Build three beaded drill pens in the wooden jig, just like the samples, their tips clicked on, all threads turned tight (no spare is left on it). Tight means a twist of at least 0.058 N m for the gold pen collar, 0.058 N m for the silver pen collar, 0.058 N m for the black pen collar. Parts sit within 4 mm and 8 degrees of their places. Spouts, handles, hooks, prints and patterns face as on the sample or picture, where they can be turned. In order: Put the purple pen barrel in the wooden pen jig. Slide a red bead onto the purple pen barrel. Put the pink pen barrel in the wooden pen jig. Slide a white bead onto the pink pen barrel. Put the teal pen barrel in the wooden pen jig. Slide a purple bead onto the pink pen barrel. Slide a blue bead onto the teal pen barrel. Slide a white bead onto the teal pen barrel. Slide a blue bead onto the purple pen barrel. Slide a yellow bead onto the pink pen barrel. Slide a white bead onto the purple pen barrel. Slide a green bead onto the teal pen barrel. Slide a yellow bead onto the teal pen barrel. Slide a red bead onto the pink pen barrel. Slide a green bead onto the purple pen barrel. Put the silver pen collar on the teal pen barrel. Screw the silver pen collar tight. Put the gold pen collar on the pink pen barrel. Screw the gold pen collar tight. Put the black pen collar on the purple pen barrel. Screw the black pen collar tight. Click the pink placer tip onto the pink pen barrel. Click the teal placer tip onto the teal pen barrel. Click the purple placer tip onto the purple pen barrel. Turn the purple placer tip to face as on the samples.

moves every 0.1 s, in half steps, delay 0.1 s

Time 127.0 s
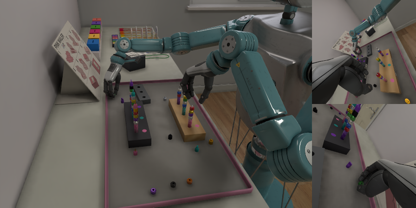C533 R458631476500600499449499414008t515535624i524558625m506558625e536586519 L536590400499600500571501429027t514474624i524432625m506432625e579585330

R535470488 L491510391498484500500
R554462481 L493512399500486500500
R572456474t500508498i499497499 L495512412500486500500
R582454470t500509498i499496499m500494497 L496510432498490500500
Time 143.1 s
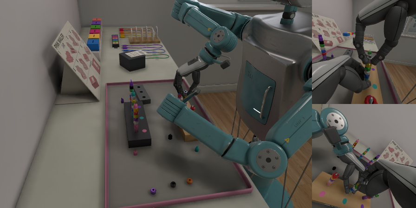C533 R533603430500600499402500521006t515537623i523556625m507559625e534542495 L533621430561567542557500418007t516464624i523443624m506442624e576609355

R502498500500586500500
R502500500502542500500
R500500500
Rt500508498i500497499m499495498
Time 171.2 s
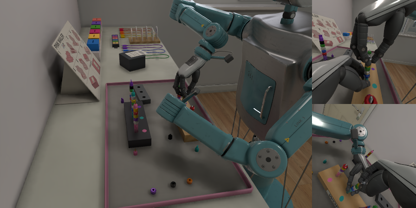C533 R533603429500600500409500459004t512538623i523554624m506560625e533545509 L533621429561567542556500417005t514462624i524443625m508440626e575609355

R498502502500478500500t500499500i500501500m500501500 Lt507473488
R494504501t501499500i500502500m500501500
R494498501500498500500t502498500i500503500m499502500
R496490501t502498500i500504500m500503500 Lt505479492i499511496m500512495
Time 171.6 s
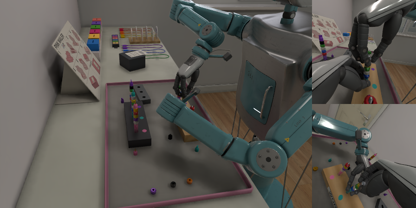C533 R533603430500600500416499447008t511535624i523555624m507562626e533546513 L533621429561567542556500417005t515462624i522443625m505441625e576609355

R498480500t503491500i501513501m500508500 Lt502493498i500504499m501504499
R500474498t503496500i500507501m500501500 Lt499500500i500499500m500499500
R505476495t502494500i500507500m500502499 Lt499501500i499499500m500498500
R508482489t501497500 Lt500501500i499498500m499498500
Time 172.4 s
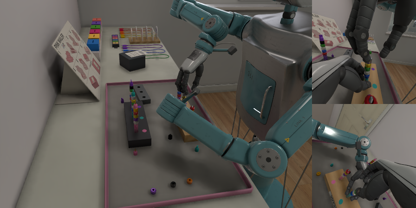C533 R536596424500600499418499443026t515526624i524567625m506568625e533542509 L533621429561567542556500417012t515466625i522440626m505438625e576609355

R555506420500476500500 L475464481497498504500m501495500
R554520422500474498500 L465448478495498507500i501497500
R549542431500474498500 L470434476492496509500i501499500m501500500
R541562442500474500500e504532442 L484430475492496509500t501501500
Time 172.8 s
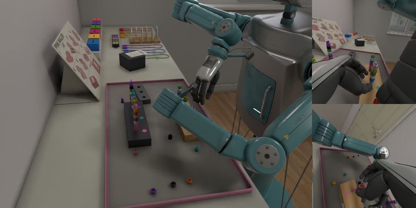C533 R547597409500600500429500430026t515526624i524567625m506568625e534542493 L528614426559569541557500418027t514474625i523432626m506432625e572605354

R530578458498476500500 L498436455492496511500
R521584471498476500500 L506448432492496513500
R511580486500478500500 L511460411492496513500
R505566493500484500500 L514464397490494512500
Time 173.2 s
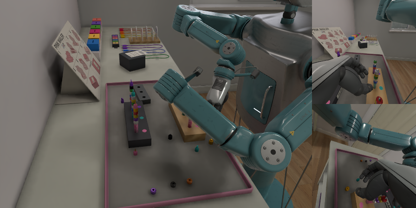C533 R554612399500600500442500418026t515526624i524567625m506568625e534551484 L526601416552576539560500420028t515474625i524432626m506432625e571597348

R502544498498490500500 L517468393490494512500
R502526500 L516470395490496512500
R500512500 L514474407490496510500
R500506500 L511478423492498509500
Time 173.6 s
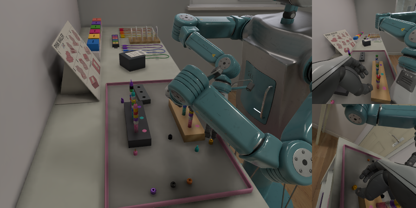C533 R554623398500600500450500414026t515526624i524567625m506568625e533558483 L529595395543583535563500422028t515474625i524432626m506432625e578592335

L507486446495498505500
L504492466
L501496484
hold
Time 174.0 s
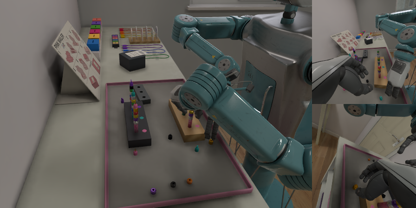C533 R554624398500600500449500414026t515526624i524567625m506568625e533559483 L530591382538586533565500424028t515474625i524432626m506432625e583589329

hold
hold
R500512500e501500496 L499506508
R500524500 L499514516
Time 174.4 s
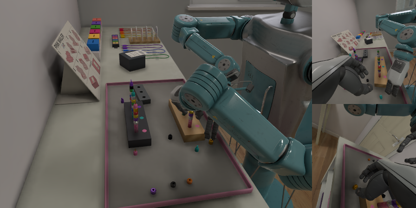C533 R554624398500600500449500414026t515526624i524567625m506568625e533559483 L530591382539586533564500424028t515474625i524432626m506432625e583589329

R500532500 L499526530503500496500
R500534500 L496538544508500491500
R500528500 L496552560513500486500
R500518500t500502500i500498500m500498500 L494562570515500484500
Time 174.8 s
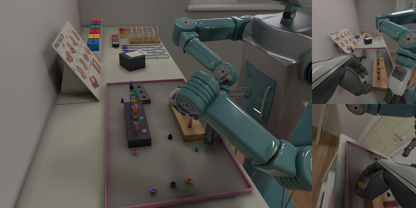C533 R554631398500600500449500414026t515526624i524567625m506568625e533563483 L530599391544582537564500423028t515474625i524432626m506432625e582595333

Rt500507500i500492500m500492500 L494562570513500484500
Rt500504500i500496500m500497500 L495558562513500486500
Rt501507499i499497499m500497499 L504554547510500488500
Rt500500501i500498500m500498500 L515552533510500490500
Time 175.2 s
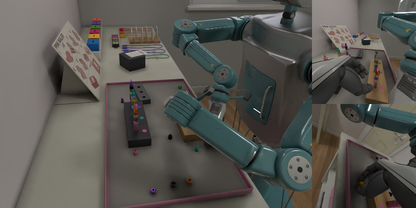C533 R554632398500600500449500414015t515532624i524562625m506563625e534564483 L530611404552573543564500423028t515474625i524432626m506432625e581603340

Rt500502501i500496501m500496501 L526550527508500489500
Rt500502501 L530546528508500491500
Rt500502500i500498500m500499500 L525534521505500493500
R500498500t501514495i499493497m500494497 L516520513t500496500i500503500m500503500
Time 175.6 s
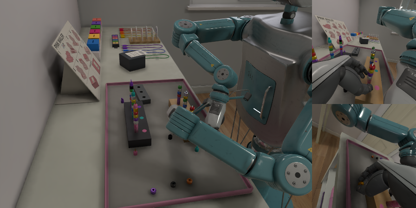C533 R555632398500600500449500414011t515534625i524559626m506559626e534564483 L535620409557567547564500423028t515474625i524432626m506432625e586609342

R500492500t502523491i498488495m499489495 L507508505t500494500i500506500m500505500
R498480502t503526489i498487495m499487494 L504502503502500500500t500494500m500505500
R495462503500496500500t502525489i497487495 L500500500t500495500i500506500m500505500
R491442507500490500500t501517493i498490496m500491496e497454518 Lt500496500i500505500m500505500
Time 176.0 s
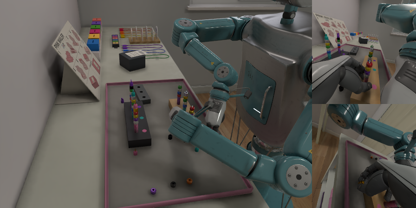C533 R554629398500600500450500414004t516538623i524557625m506557625e533563483 L536621410557567548564500423017t515469625i524437626m506437625e587610342

R483424513502486500500t500516494i498491496m500492496e496440532 Lt500493498i500504499m500503499
R472412520500484500500t500515494e499436542 Lt500498500i500502500m500502500
R463412526500482500500t500514495i498492497 Lt500494498i500503499m500503499
R454416533500482500500m499493497 Lt501490496i499506498m500506497
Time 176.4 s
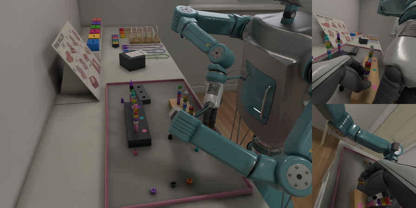C533 R549610402500600500460500408005t516537624i524557625m506558625e533549493 L536621410557567548564500423009t515465624i524442625m506440625e587610342

R449424536500482500500 Lt501486495i499507497m500507496
R451436534500484500500 Lt501490496i499505498m499506497
R458458531500488498500 Lt501487496i499505498m499507497
R465480524500492500500 Lt500490497i499504499m499506498
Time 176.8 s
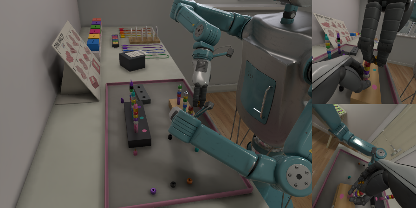C533 R539597409500600500471500404005t516537624i524557625m506558625e533544505 L536621410557567548564500423006t516463623i524444624m506441624e587610342

R477500514500494500500 Lt501488497m500507498
R489510506 Lt501489497
R497512504 Lt500490497m500506498
Lt500494498i499503499m500504498
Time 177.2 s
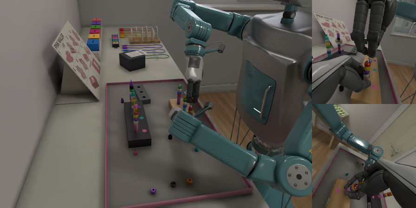C533 R536598412500600500474500404005t516537624i524557625m506558625e533545507 L536621410557567548564500423006t516463624i524443625m506441625e587610342

R500502500 Lt500496499i500501500m500503499
Lt500498499m500502499
Lt499499500i500500499
Lt499498499i500500499m500502499
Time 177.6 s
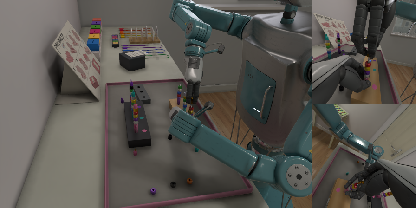C533 R536598412500600500473500404005t516537624i524557625m506558625e533545507 L536621410557567548564500423008t515465624i524443625m506440625e587610342

hold
Lt500496498
Lt501493498i499502500m500504499
R500502498 Lt501489497i499505499m500506498
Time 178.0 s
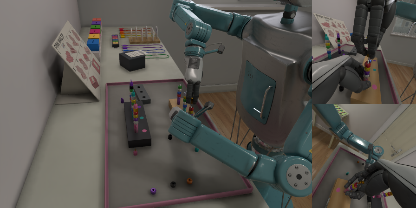C533 R536598412500600500473500404005t516537624i524557625m506558625e533545507 L536621410557567548564500423008t515464624i524442625m506440625e587610342

R501504494 Lt501485495i499507498m499508496
R499508492 Lt501487495
R499508494 Lt501489496i499505498m499507497
R499508496t499515494m500492496 Lt500492498i499503499m500506498
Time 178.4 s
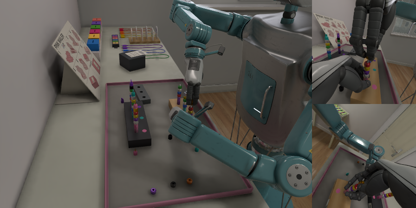C533 R536599410500600500473500404005t516537624i524557625m506558625e532546506 L536621410557567548564500423006t516463623i524444625m506441625e587610342

R500508498 Li499502499m500505498
R500510500
R500508500 Lt500493498i500502500
R500508502 Lt500495498i500502500m500504499
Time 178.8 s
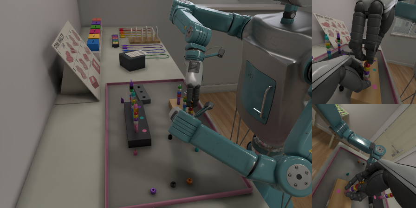C533 R536601410500600499473500404004t515538623i524557625m506557624e532547506 L536621410557567548564500423007t515464624i524443625m506441625e587610342

Rt500519492i497490496m500490495 Li500501500m500503499
R500500500t501523490i497488495m500488494 Lt500497499m500502499
hold
R500500500
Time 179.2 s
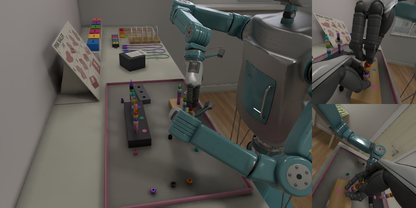C533 R536601410500600500473500404004t515538623i524557625m507558625e532547506 L536621410557567548564500423008t515464624i524443625m506440625e587610342

Rm499488494
hold
hold
R500494502t500517494i498491497m499491496 Lm500503499
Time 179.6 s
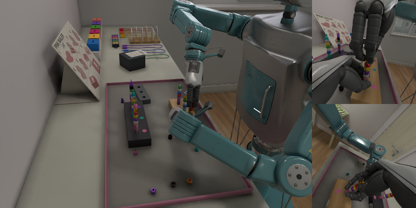C533 R536601410500600500473500404004t515538623i524557625m507558625e532547506 L536621410557567548564500423008t515464624i524443625m506440625e587610342

R500490502t500515495m499492496 Lt500496499
R499488504t500514495i498492497
R501490508t500514495
R501494508t500513496i498493498m500493497
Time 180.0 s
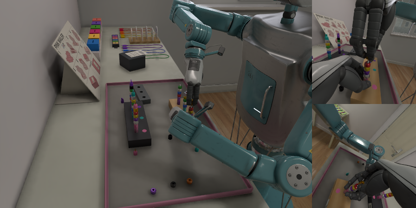C533 R536599411500600500473500404005t515537624i524556625m506558625e532546506 L536621410557567548564500423008t515465624i524443625m506440625e587610342

hold
hold
R500500500t500512496i499494498m500494497
Rt500510496
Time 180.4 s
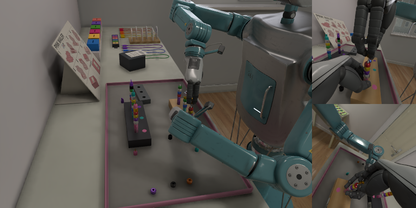C533 R536598412500600500473500404005t515537624i524557625m506558625e532546507 L536621410557567548564500423008t515465624i524443625m506440625e587610342

Rt500509497i499495498m500495498
Rt500508497i499496498
Rt500509497
Rt500511496i498495498
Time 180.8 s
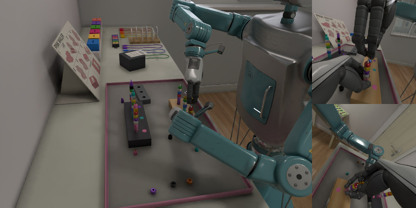C533 R536598412500600500473500404006t515536624i524557625m507558625e532546507 L536621410557567548564500423008t515465624i524443625m506440625e587610342

R500502498t500513496i498494498m499494497
R499504494t501514495i498493497m499493496
R497506491t501515495m499492496
R497508493i499492497
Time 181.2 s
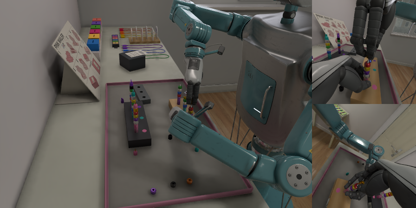C533 R536599411500600500473500404005t515537624i523557625m506557624e532546506 L536621410557567548564500423008t515465624i524443625m506440625e587610342

R497508495t501517494m500492496
R498508498i498491497m500491496
R500508500
R500508500t501516494m500492496
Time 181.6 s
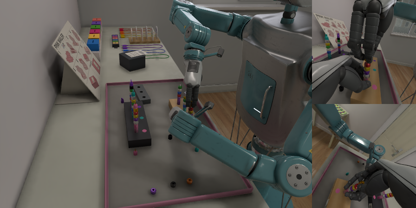C533 R535601410500600500473500404005t515537624i524557625m506558624e532547506 L536621410557567548564500423008t515465624i524443625m506440625e587610342

R500508502
R500500500t501518493m500491495
Rm499491496
hold
